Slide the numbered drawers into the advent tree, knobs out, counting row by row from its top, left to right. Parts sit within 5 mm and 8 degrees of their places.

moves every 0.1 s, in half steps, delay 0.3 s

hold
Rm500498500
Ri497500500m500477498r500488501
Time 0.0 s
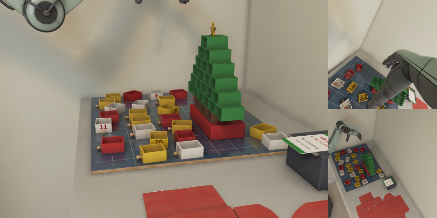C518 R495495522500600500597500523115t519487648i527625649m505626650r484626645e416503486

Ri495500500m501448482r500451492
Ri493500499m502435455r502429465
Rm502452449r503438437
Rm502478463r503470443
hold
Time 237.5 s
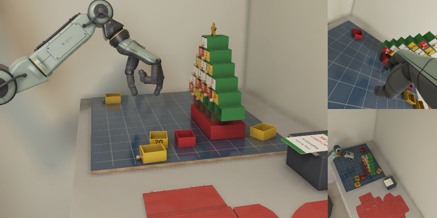C518 R482563503500600497600500497030t519522648i520590650m508552590r487548580e384549471

R456504546475438486500
R453504544478438483500
R451504545481438480500
R451506545483438479500
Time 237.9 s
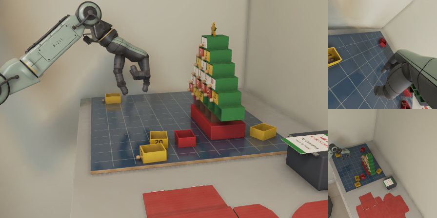C518 R473563513512597476590500544030t519522648i520590650m508552590r487548580e377551472

R450506543484438476500
R449506544487438473500
R446508547493438472500
R442512549498438473500
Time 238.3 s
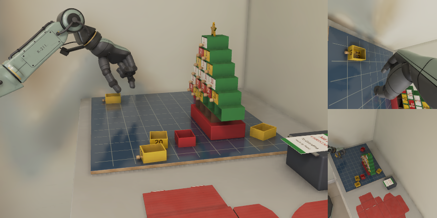C518 R463564524542587473554500584030t519522648i520590650m508552590r487548580e366554467

R444516548499442475500
R451518545502450478500
R471520529503470486500
R490520508
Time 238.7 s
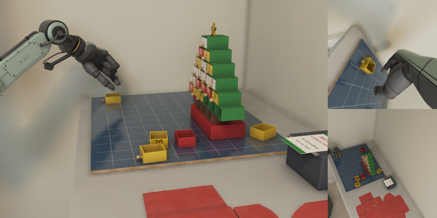C518 R453565534566575490515500599030t519522648i520590650m508552590r487548580e354555458

R500512500500498500500
hold
hold
R500516500503500501500
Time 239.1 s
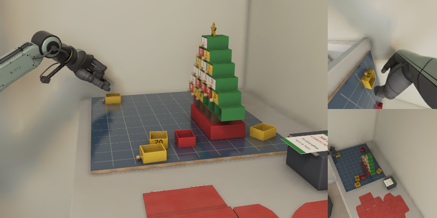C518 R444568543576564511485500599030t519522648i520590650m508552590r487548580e348555453

R500532500
R499536498
R499530498
R498522501
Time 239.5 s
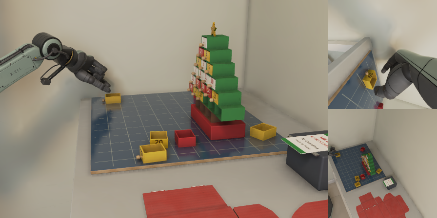C518 R445570543575565512485500599030t519522648i520590650m508552590r487548580e348555453

R498512501
R500506500
hold
R500500500
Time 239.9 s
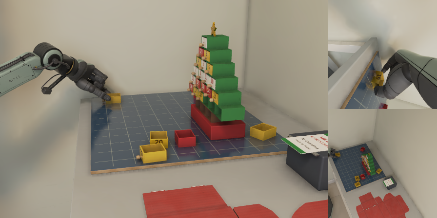C518 R445577543575565512485499599030t519522648i520590650m508552590r487548580e346555452

hold
Rt500502500i500497500
R500502500t500505500i500494500
hold
R500502500t500504500i500494500
Rt500501500i500497499
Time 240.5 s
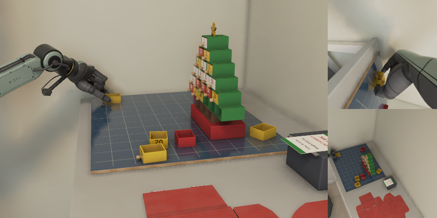C518 R444578543575565512485499599030t519522648i520590650m508552590r487548580e346555452

Rt501504499i501493498m500500498r500500498
Rt501509499i501490498m500499496r500500496
Rt501510498i501490498
R500494500t501511498m500500496r500500496
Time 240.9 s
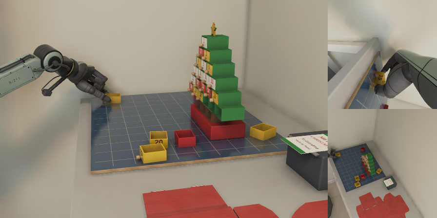C518 R444578543575565512485499599024t519525649i519585650m508552590r487548580e346555452

R500476500i501490498m500500496r500500497
R503458497m500500496r500500497
R515458479499498498500m500500496r500501497
R531466460
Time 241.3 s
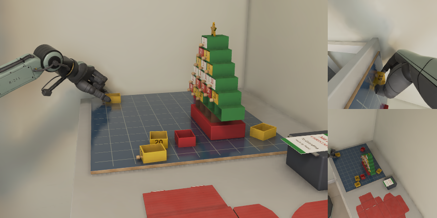C518 R444578543575565512485499599023t519526648i520584650m508552585r487548576e346555452

R547476439500498496500m500500496r500501497
R558482423502496495500
R564488417502496493500m500501497r500501497
R564492417500496494500
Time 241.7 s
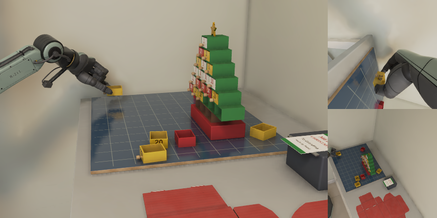C518 R448569538576564513483500599023t519526648i520584650m508552581r487549572e347555453

R563494415500496494500
R563494415501496491500m500501499r500502499
R563496415501496491500
R564496417502498493500
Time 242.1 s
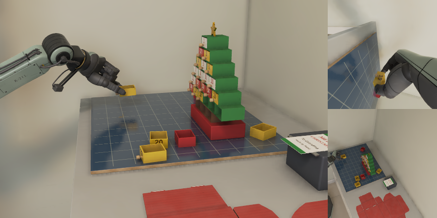C518 R461566521578560517479499598023t519526648i520584650m508553577r487550569e349556455

R564496417500498494500
R566496416500496494500
R566496418502496493500
R565496419502496493500
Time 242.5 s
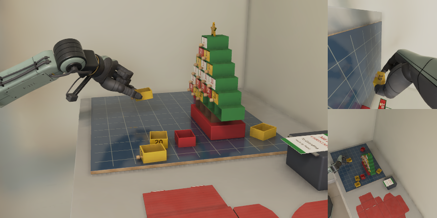C518 R474565504581555521476499597023t519526648i520584650m508554576r487552568e358555456

R565496419500498494500
R567494420500498494500
R565496431500498496500
R560498444499498498500
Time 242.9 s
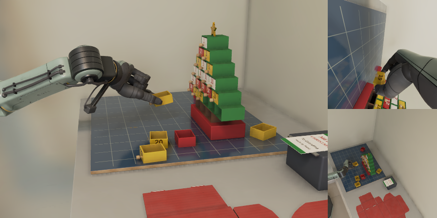C518 R489564486583550525472498596023t519526648i520584650m508554576r487552568e372553452

R546498469499500498500
R527498492
R510498503
R501498504
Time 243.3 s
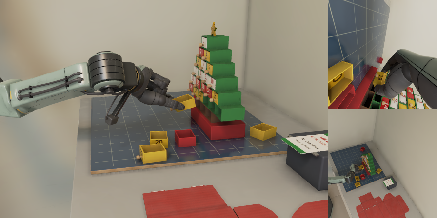C518 R503563470584547528469499595023t519526648i520584650m508554576r487552568e387548446

hold
hold
R509498501
R517496504
